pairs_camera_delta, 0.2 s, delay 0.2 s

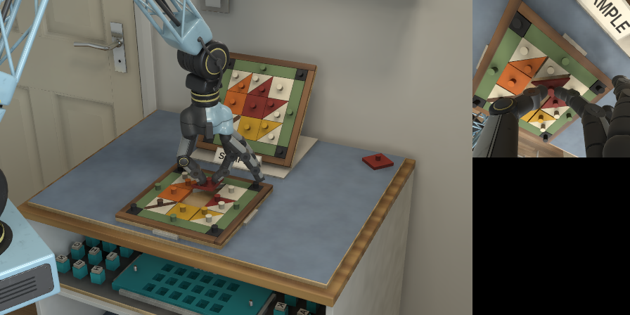R -60 38 1630, 2 88 47, 99 -9 11, 10, tips 0 -18 176, 30 109 169, 0 15 177, -30 108 169. Base. Camera 864, -2 -88 -47

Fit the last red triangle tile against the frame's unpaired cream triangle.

position x=+3 y=+12 z=+11 grip=-10 thumb thumb_x=+0 thumb_y=+2 thumb_z=-1 index index_x=+0 index_y=+0 index_z=+0 middle middle_x=+0 middle_y=-4 middle_z=-2 ring ring_x=+0 ring_y=+1 ring_z=+0 | base forward=+0 left=+0 turn_left=+0.0
